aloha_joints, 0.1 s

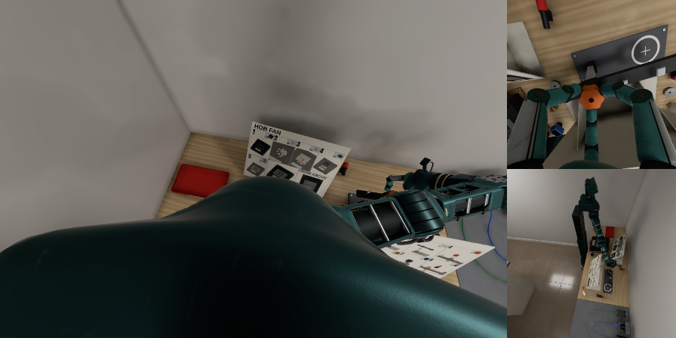R joints 68 63 28 38 -103 73, 349 -492 1063, 0 -1 -100, -73 -68 0, 38, tips 0 -27 151, 23 13 151, -25 15 152. Torso joints 819. Base. Camera 88 10 1691, 40 7 -91, 17 -99 0
[1.187, 1.092, 0.485, 0.661, -1.806, 1.281, 0.26, 0.000, -0.027, 0.151, 0.023, 0.013, 0.151, -0.025, 0.015, 0.152, 0.819, 0.000, 0.000, 0.000]

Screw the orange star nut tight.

[1.188, 1.084, 0.502, 0.665, -1.806, 1.297, 0.18, 0.000, -0.020, 0.149, 0.014, 0.008, 0.148, -0.014, 0.008, 0.147, 0.819, 0.000, 0.000, 0.000]
